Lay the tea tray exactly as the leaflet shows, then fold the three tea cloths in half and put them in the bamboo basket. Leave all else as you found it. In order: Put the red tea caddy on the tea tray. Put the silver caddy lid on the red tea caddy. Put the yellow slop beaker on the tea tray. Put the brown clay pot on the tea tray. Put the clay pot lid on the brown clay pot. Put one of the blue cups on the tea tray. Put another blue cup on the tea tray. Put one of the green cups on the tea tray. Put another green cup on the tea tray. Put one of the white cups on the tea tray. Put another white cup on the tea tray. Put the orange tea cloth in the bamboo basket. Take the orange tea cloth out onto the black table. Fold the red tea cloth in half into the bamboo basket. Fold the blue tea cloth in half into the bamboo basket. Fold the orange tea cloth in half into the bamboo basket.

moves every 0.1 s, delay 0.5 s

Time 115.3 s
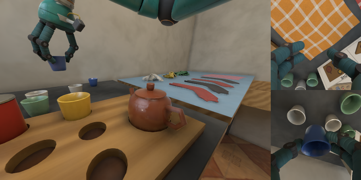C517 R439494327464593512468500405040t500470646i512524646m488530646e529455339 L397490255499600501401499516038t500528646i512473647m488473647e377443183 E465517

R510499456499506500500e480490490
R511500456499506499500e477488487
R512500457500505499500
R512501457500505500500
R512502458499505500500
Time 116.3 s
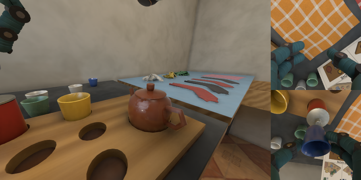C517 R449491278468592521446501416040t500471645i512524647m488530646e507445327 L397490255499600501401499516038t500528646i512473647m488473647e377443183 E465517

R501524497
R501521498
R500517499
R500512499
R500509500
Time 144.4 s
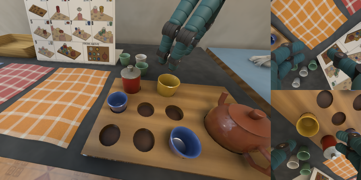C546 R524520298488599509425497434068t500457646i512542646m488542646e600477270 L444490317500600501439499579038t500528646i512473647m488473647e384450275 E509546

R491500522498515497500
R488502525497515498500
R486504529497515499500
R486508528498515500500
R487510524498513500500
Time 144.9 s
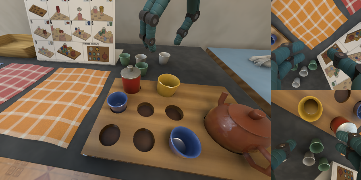C546 R519521310496600506408499461068t500457646i512542646m488542646e588476275 L444492317500600501439499580038t500528646i512473647m488473647e384453275 E509546

R490512519498511499500
R492513515499509499500
R494517510500505500500
R496520506
R498519502
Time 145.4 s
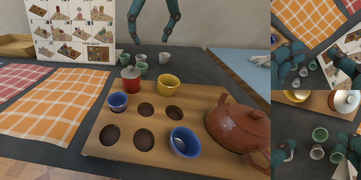C546 R512524324499600501401499488068t500457646i512542646m488542646e572475279 L444492317500600501439499580038t500528646i512473647m488473647e384453275 E509546

R500515501
R500511500
R500508500
R500504500
hold
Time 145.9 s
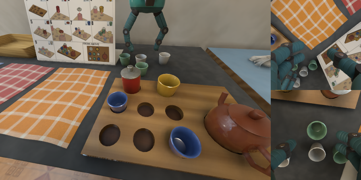C546 R509533329500600500400500496068t500457646i512542646m488542646e565479280 L444492317500600501439499580038t500528646i512473647m488473647e384453275 E509546

hold
R500504500
R499509500
R499514500
R499516500
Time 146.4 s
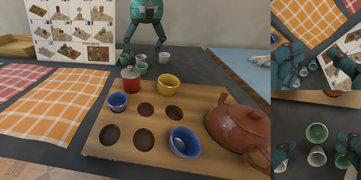C546 R509535330500600500400500495068t500457646i512542646m488542646e565478281 L444490317500600501439499579038t500528646i512473647m488473647e384450275 E509546

R500516500
R500515501
R500514500
R500513500
R500509500
R499506500
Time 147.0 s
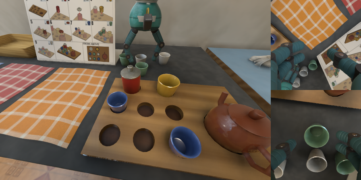C546 R509544329500600500400500496068t500457646i512542646m488542646e564485279 L444492317500600501439499580038t500528646i512473647m488473647e384453275 E509546

R500503500
hold
hold
hold
Rt500505500i500495500m500495500
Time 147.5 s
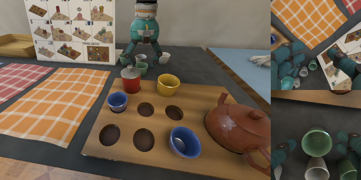C546 R508547330500600500400500495068t500457646i512542646m488542646e563485279 L444490317500600501439499579038t500528646i512473647m488473647e384450275 E509546

hold
Ri500495500m500495500
Rt500505499i500495500m500495500
Rt500505500i500495500m500495500
Rt500505500i500495500m500495500
Rt500505500i500495500m500495500
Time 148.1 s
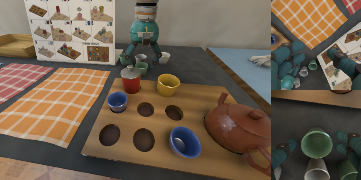C546 R509550329500600500400500496062t500460646i512539647m488539646e563488278 L444492317500600501439499580038t500528646i512473647m488473647e384453275 E509546

Rt500505500i500495500m500495500
Rt500505500i500495500m500495500
Rt500505500i500495500m500495500
Rt500502500i500499500m500499500
Rt500506498i500496499m500496499
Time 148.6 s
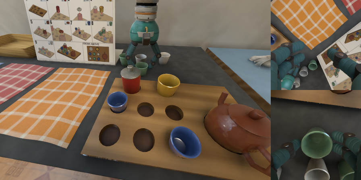C546 R509550329500600500400500496049t500467646i512532647m488533646e563488278 L444492317500600501439499580038t500528646i512473647m488473647e384453275 E509546

Rt500510497i500493498m500493498
Rt500512497i500491498m500491498
Ri500491498
hold
hold
R500495500
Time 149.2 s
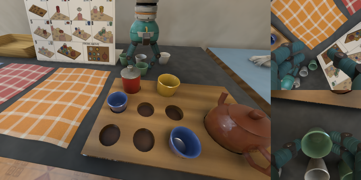C546 R509550329500600500400500496043t500470645i512529647m488530646e563488278 L444492317500600501439499580038t500528646i512473647m488473647e384453275 E509546

R500490500
R500484500
R500479499
R501473500
R502469499
R502463497e507480504
R501462494500499500500e507479503
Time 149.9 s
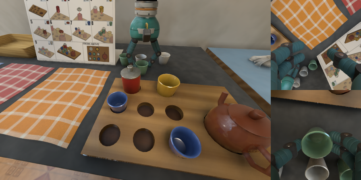C546 R508544330500600500400500495042t500470645i512529646m488530646e563483280 L444490317500600501439499579038t500528646i512473647m488473647e384450275 E509546

R501471491500495500500
R500482487500489500500
R501491486500486500500
R500495486500484500500
R500498484500484500500
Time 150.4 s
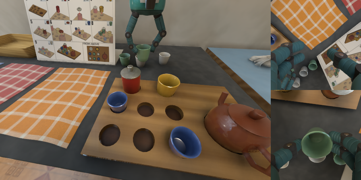C546 R509526328500600500400500495042t500471645i512529646m488530646e567474281 L444490317500600501439499579038t500528646i512473647m488473647e384450275 E509546

R500499482500484500500
R500500481499483500500
R500501481499483499500
R499501481500484500500
R499500482500484500500
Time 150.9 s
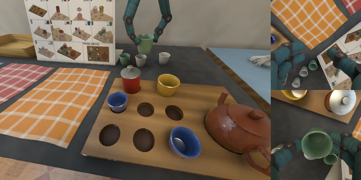C546 R510523320500600501405500470042t500471645i512529646m488530646e572475279 L444492317500600501439499580038t500528646i512473647m488473647e384453275 E509546

R500500482500484500500
R500500481500484500500
R500500481500483500500
R500500481499483500500
R500501481499484500500
